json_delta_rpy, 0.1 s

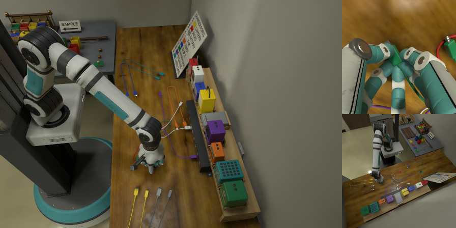R 495 -265 24, -1 0 -100, 15 99 -1, 11, tips 0 -24 147, 13 -3 150, 6 6 147, -6 6 147, -13 -3 150. Base. Camera 509 -710 906, 9 62 -78, 99 -13 1

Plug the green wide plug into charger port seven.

{"arm": {"position": {"x": 0.0, "y": 0.0, "z": 0.4}, "grip": 0.00, "thumb": {"thumb_x": 0.0, "thumb_y": -1.5, "thumb_z": 1.0}, "index": {"index_x": 4.1, "index_y": -1.1, "index_z": 1.5}, "middle": {"middle_x": 2.5, "middle_y": 3.0, "middle_z": 1.5}, "ring": {"ring_x": -2.5, "ring_y": 2.5, "ring_z": 1.4}, "little": {"little_x": -4.0, "little_y": -1.1, "little_z": 1.5}}}
